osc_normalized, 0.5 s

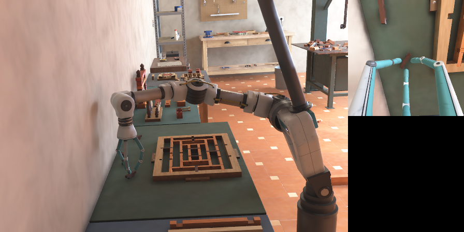R 794 -48 42, 0 0 -100, -82 57 0, 32, tips 0 -22 200, 20 11 200, -19 12 200. Base. Camera 549 1380 710, 3 -96 -29, -100 -1 -6

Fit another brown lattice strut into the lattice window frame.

[0.002, 0.003, -0.083, 0.007, -0.007, -0.010, 0.62, 0.000, 0.000, 0.000, 0.000, 0.000, 0.000, 0.000, 0.000, 0.000, 0.000, 0.000, 0.000]
